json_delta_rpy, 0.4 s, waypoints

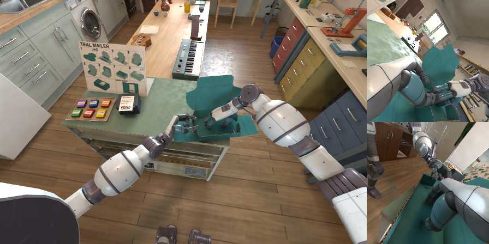R 605 -109 825, -1 5 -100, -22 97 5, 55, tips 21 20 153, 30 95 155, 6 96 155. L 580 12 870, 26 -96 -10, -96 -26 0, 20, tips 23 -29 153, 23 -85 154, 9 -53 90. Base. Head 8 55. Camera 138 11 1504, 57 8 -82, 14 -99 0

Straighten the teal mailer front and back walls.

{"right": {"position": {"x": 1.0, "y": 0.1, "z": -1.0}, "grip": 0.47, "thumb": {"thumb_x": -1.1, "thumb_y": -0.8, "thumb_z": 0.2}, "index": {"index_x": 0.0, "index_y": -0.2, "index_z": 0.0}, "middle": {"middle_x": 0.0, "middle_y": -0.5, "middle_z": -0.3}}, "left": {"position": {"x": 0.7, "y": 0.2, "z": -0.6}, "rotation": {"roll": 0.1, "pitch": 0.1, "yaw": 0.0}, "grip": 0.28, "thumb": {"thumb_x": -3.3, "thumb_y": 8.7, "thumb_z": 0.5}, "index": {"index_x": -2.2, "index_y": -10.3, "index_z": 0.6}, "middle": {"middle_x": 0.0, "middle_y": -0.1, "middle_z": 2.4}}, "head": {"pan": -0.1, "tilt": -0.1}}
